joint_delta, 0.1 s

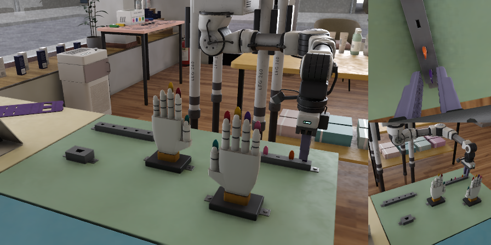R joints -90 93 90 86 87 91 91, 629 421 46, -1 0 -100, -100 -6 1, 20. Torso joints 567. Base. Camera 1477 521 459, -82 -44 -38, -47 88 -1

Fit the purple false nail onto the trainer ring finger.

R500500500500500500500480 B500500500
